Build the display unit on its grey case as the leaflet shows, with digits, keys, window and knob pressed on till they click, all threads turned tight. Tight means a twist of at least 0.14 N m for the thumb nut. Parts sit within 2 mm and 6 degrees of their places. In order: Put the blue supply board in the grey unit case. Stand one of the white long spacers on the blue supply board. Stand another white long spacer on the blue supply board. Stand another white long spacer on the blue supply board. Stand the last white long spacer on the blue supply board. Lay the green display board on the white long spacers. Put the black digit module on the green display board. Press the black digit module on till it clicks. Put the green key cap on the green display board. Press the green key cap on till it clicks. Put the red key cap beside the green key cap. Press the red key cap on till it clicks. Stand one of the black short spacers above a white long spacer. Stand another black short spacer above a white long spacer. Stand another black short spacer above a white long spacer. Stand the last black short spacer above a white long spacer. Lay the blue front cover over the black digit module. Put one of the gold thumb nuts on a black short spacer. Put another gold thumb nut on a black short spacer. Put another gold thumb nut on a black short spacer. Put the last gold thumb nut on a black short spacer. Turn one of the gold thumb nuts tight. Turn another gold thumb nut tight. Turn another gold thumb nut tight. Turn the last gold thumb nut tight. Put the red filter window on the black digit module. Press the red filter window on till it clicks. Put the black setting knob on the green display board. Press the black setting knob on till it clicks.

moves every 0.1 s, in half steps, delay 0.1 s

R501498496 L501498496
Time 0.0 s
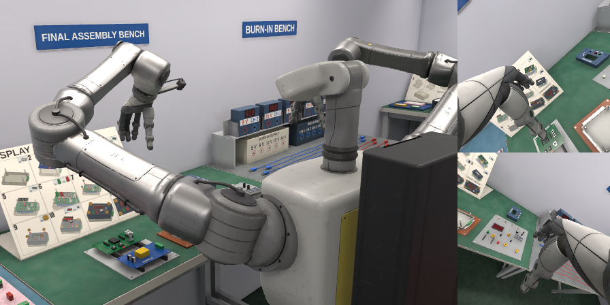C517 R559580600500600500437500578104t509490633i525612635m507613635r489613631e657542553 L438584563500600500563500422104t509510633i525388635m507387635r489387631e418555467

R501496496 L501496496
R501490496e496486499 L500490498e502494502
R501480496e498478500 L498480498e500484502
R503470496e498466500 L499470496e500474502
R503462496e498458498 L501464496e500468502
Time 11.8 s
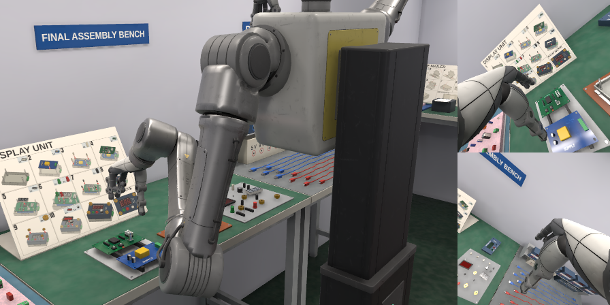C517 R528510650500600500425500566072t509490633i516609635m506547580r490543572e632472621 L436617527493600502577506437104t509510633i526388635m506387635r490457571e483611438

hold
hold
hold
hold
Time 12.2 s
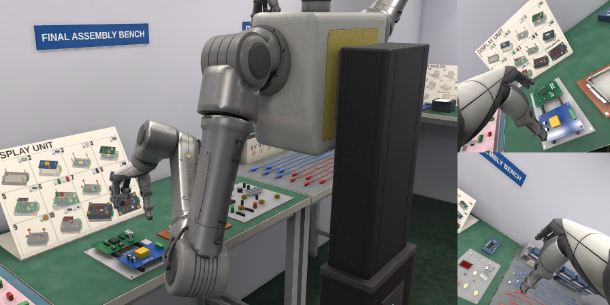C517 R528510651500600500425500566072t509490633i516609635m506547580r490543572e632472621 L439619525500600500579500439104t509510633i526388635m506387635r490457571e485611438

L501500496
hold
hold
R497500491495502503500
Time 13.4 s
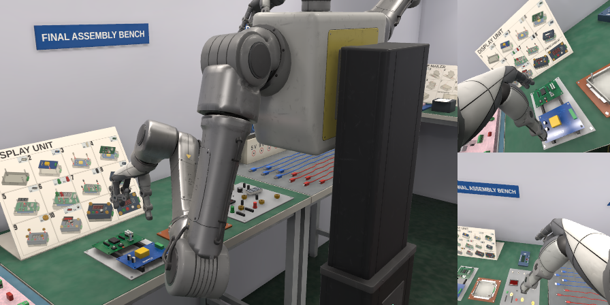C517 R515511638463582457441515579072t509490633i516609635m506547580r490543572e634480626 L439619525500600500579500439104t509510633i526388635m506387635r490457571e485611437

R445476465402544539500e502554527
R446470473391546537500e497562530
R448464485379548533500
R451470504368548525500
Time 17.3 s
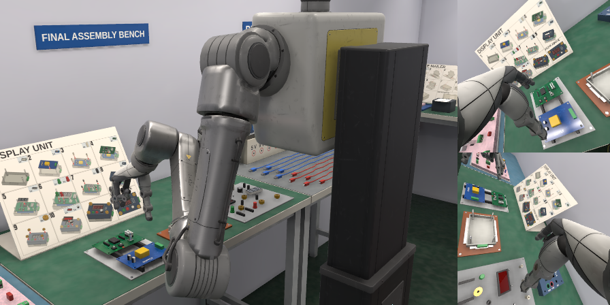C517 R485611612500600500401500485068t509493634i516608636m506547580r490543572e591551649 L439619524500600500579500439101t509507634i526390636m506389635r490457571e486611437

R502548498t502510500i500491500 L522530479t502490500i500510500m500510500
R502556498t502510500i500490500 L519540481t502490500i500510500m500510500
R500554498t502510500i500490500 L515546484t502490500i500510500m500511500
R500544498t502510500i500490500 L508548491t502490500i500510500m500511500
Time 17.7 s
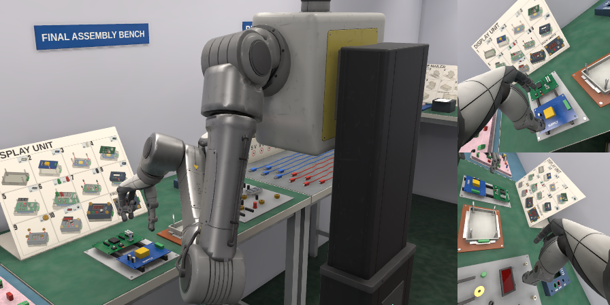C517 R485622612500600500401500485048t511506634i516595636m506547580r490543572e591557646 L443627521500600500579500439074t511494634i526404636m506402635r490457571e493610431

R500530498t502510500i500490500 L503546494t502490500i500510500m500511500
R501516496t502510500i500489500 L500536498t502490500i500510500m500511500
Rt502509500i500489500 L502526498t500497500i500502500m500502500
Rt501508500i500489499 L502512498t501478496i499511498m500511497r500499498
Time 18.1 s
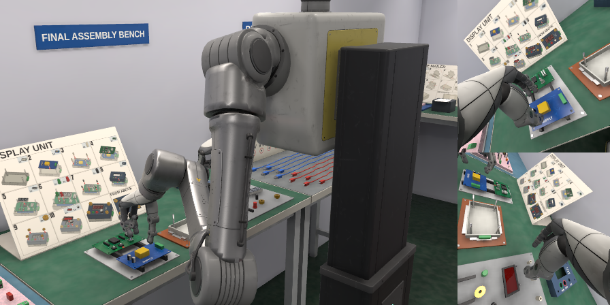C517 R485627611500600500401500485027t514520634i517580636m507547580r490543572e592562644 L443636520500600500579500439048t513481634i526417636m506416635r490457571e498609428

Rt501507500i500489499 Lt500501500i500503500m500502500r499500500
Rt501508500i499495500 Lt500501501i500502500m500502501
Rt502509500i500497500 Lr500500501
Rt500503500i500497500
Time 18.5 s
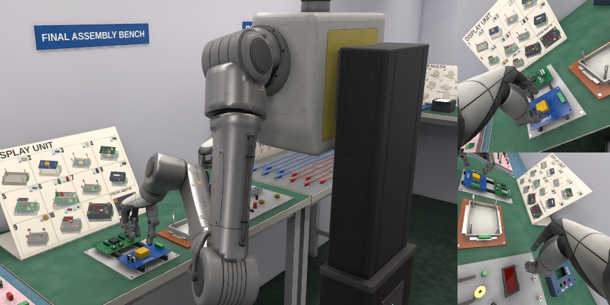C517 R485627611500600500401500485014t515528634i516571635m507547580r490543572e592562644 L444636520500600500579500439041t514478634i525421636m506420635r489457571e498609427

Rt500503500i500496500
Rt500504499i500494499r500500499
Rt502519494i503481493m500500497r500500497 L500496498
Rt500501500i500501500m500501500r499500500
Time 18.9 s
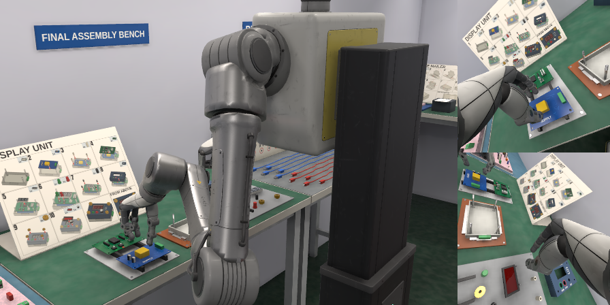C517 R485627611500600500401500485005t516534633i517565635m507547580r490543571e592562644 L444636520500600500579500439042t514478634i526421635m506420636r489456571e498609427

Rt500504499i501496499m500500499r499500500
Rt500512496i502489496m500500497r500501498
Rt499495502i499506502m500500501r500500501
hold
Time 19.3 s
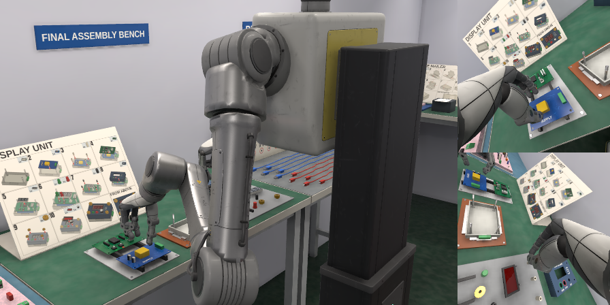C517 R485627611500600500401500485000t517543632i518557633m507547578r489544569e592562644 L443636520500600500579500439042t514478634i526421635m506420636r489456571e498609427

hold
hold
hold
Rt500499500 L500502498500502500500
L499506496498506498500
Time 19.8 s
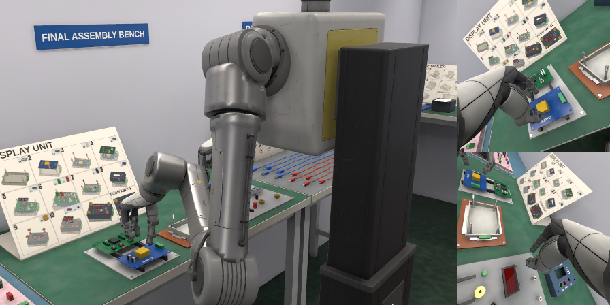C517 R485627611500600500401500485007t516534634i517567635m507547580r489543571e592562644 L443636520500600500579500439042t514478634i526421635m506420636r489456571e498609427

L497508495498508498500
L496510497500508500500
L498510498502506500500
L500510498
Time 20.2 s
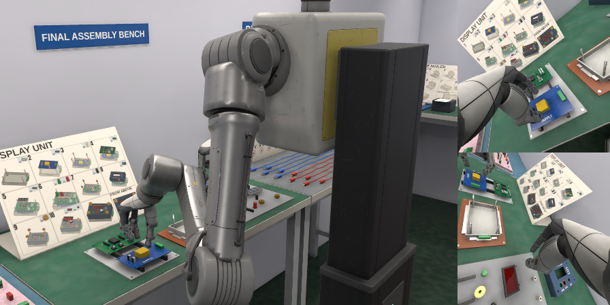C517 R485627611500600500401500485007t516534634i517567635m507547580r489543571e592562644 L443638520500600499576499435042t514478634i526421635m506420636r489456571e496608425

L500510498500502500500
L500512498
L500512498
L500510498
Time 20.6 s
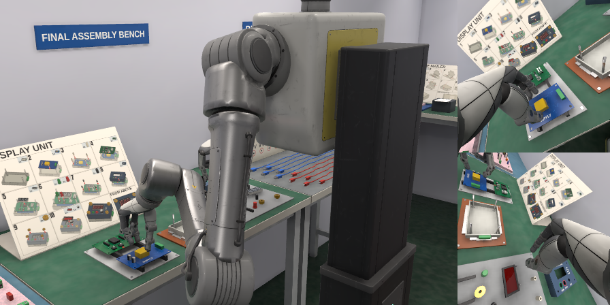C517 R485627611500600500401500485007t516534634i517567635m507547580r489543571e592562644 L443640520501600499575499434042t514478634i526421635m506420636r489456571e496608425

L500510498
L500510498
L500512498
L500510498
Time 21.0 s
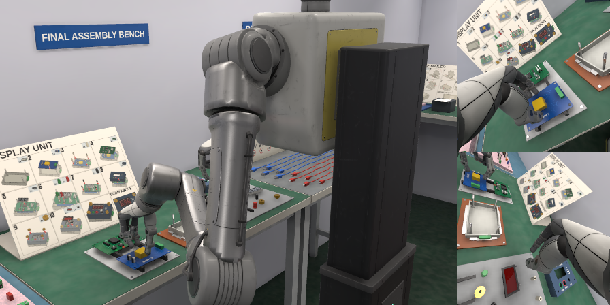C517 R485627611500600500401500485007t516534634i517567635m507547580r489543571e592562644 L443643520501600499575499434042t514478634i526421635m506420636r489456571e497608424

L502510498
L502510498
L502510498
L500510498
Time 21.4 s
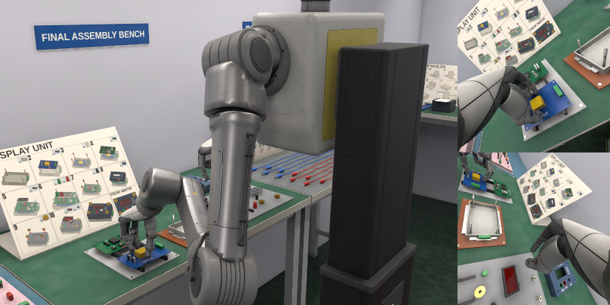C517 R485627611500600500401500485007t516534634i517567635m507547580r489543571e592562644 L443645520501600499575499434042t514478634i526421635m506420636r489456571e498608424

L500510498
L500510498
L500498498i500499500
Lm501500500
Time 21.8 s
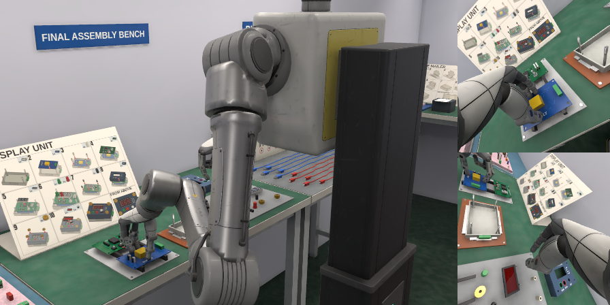C517 R485627611500600500401500485007t516534634i517567635m507547580r489543571e592562644 L442646520500600500575500434041t514478634i525421635m506420635r489456571e498608424

hold
hold
hold
hold
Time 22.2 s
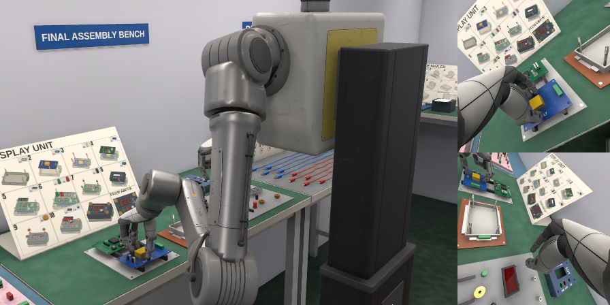C517 R485627611500600500401500485007t516534634i517567635m507547580r489543571e592562644 L442646520501600499575499434041t514478634i526420635m507420635r489456571e498608424

L502498500
L502498500502500502500t501497500i500501500m499502500
L502498500t501494500i500505500m499505500
Lt502491500i500508500m500508500
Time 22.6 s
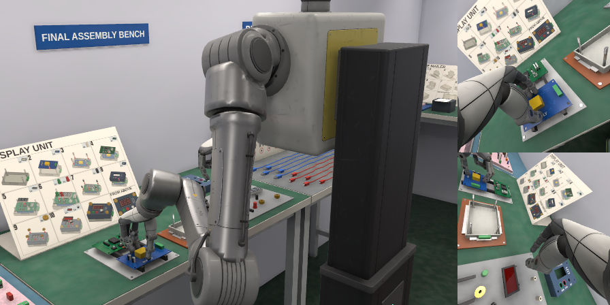C517 R485627611500600500401500485007t516534634i517567635m507547580r489543571e592562644 L442646520500600500575500434041t514477634i525420635m507421635r489456571e498608425

Li500510500m500510500
Lt501495500i500505500m500505500
Lt501496500i500505500
Lt500495498i500502499m500502499
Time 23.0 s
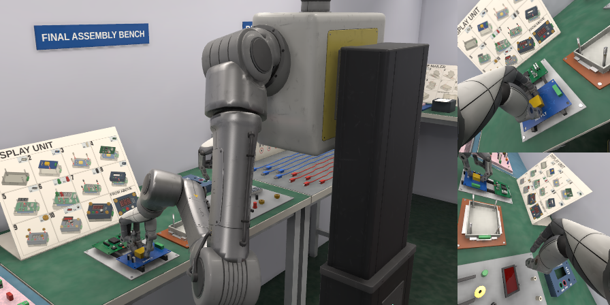C517 R485627611500600500401500485007t516534634i517567635m507547580r489543571e592562644 L443646520500600500575500434024t515470635i526430636m507430636r489456571e499608424

Lt501488496i499505498m500506497r500500498
Lt502480493i498509497m500510496r500500497
Lt502479493i498510497r500500497
Lt502480494i499510497m499510496r500500497
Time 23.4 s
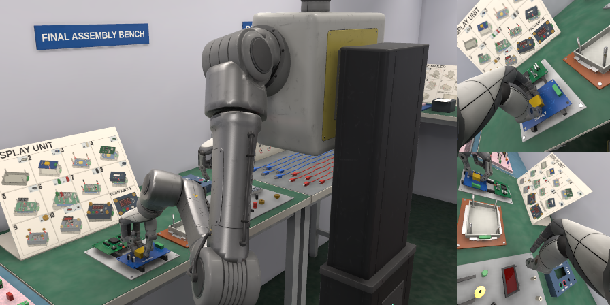C517 R485627611500600500401500485007t516534634i517567635m507547580r489543571e592562644 L443646520500600500575500434021t516468634i525430635m507431635r489456569e499608424

Lt501481494r500500497
Lt501481494r500500497
Lt501481494r500500497
Lt501481494r500499497
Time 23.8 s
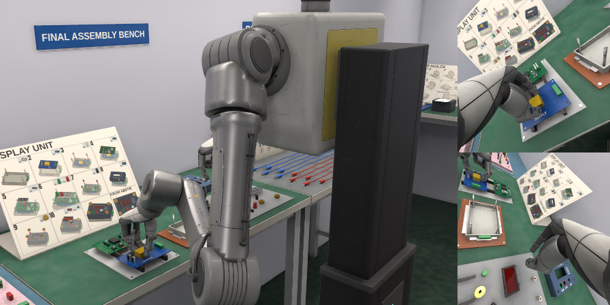C517 R485627611500600500401500485007t516534634i517567635m507547580r489543571e592562644 L443646520500600500575500434021t516468634i526431635m506431635r489456565e499608424

L502496498t501481494r500499497
L502482498t501481494
L504466503t501481494r500499498
L513454518t501481494
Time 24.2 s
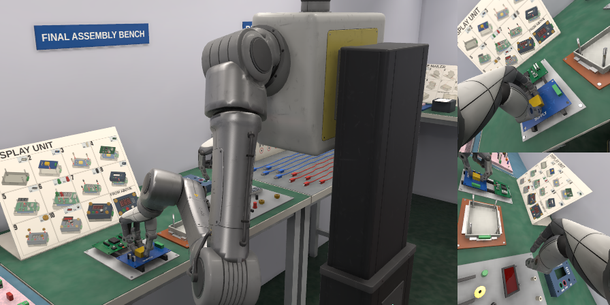C517 R485627611500600500401500485007t516534634i517567635m507547580r489543571e592562644 L443645520500600500575500434021t516468634i526431635m506431635r489455562e498608425

L526452537t501481494r499498499
L542454564t501481494
L557460584t501481494
L565466598t501481494
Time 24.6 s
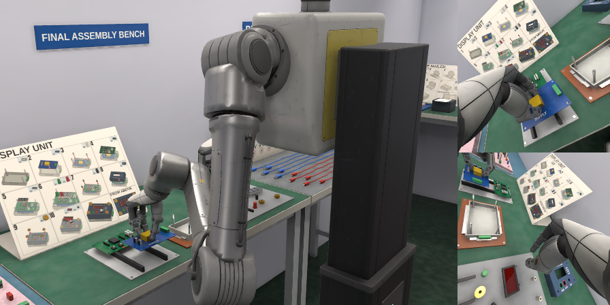C517 R485627611500600500401500485007t516534634i517567635m507547580r489543571e592562644 L449635530499600500575501434021t516468634i526431635m506431635r489453560e499613438

L568474601502502500500t501481494e490522596
L568482601t501481494e448510583
L567488596t501481494e428504579
L561496587t501481494e424498577
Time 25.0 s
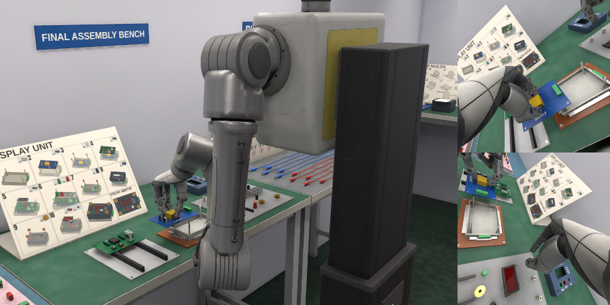C517 R485627612500600500401500485007t516534634i517567635m507547580r489543571e592562644 L461630548499600501575501434021t516468634i526431635m506431635r488453560e495616453

L550504575502502500500t501481494e442496569
L534516550t500481494e472496544
L518522523t500481494e497500518
L507514505t500481494e501500504
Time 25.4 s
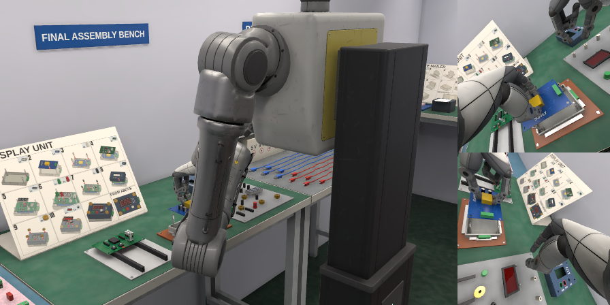C517 R485628612500600500401500485007t516534634i517567635m507547580r489543571e592562644 L472631564498600501574502433021t516468634i526431635m506431635r488453560e485616466

L502504498t500481494e500500502
Lt500481494e500498502
Lt500481494
Lt500481494
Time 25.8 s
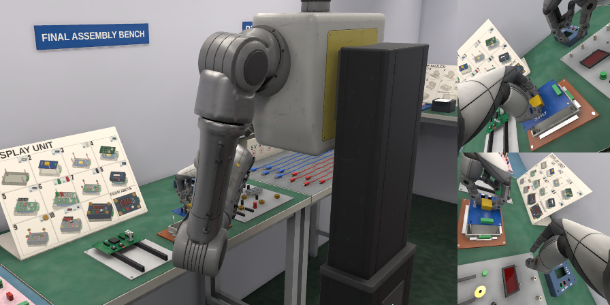C517 R485627611500600500401500485007t516534634i517567635m507547580r489543571e592562644 L473633565498600501574502433021t516468634i526431635m506431635r488453560e485616466

Lt500481494
Lt500481494
Lt500481494m500510497
Lt500481494
Lt500481494
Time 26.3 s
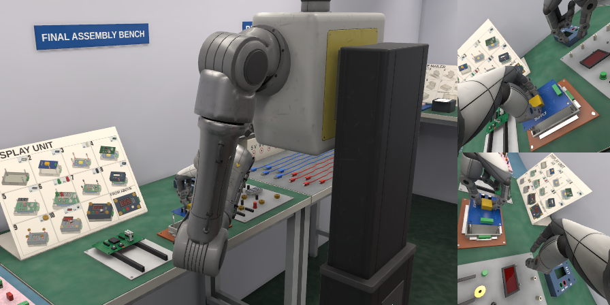C517 R485627612500600500401500485007t516534634i517567635m507547580r489543571e592562644 L473633565498600501574502433021t516468634i526431635m507431635r488453560e485616466

Lt500481494
Lt500481494
Lt500481494
Lt500481494
Lt500481494
Lt500481494
Lt500481494
Lt500481494m499510496
Lt500481494
L501500496500498502500t500481494
L501502496t500481494
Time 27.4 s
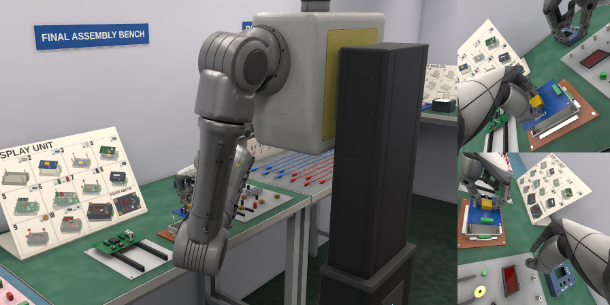C517 R485627612500600500401500485007t516534634i517567635m507547580r489543571e592562644 L473633565498600501574502433021t516468634i526431635m507431635r488453560e485616466

L501506496500498502500t500481494
L499508496500500502500t499481494
L501510496t499481494
L500510498t499481494
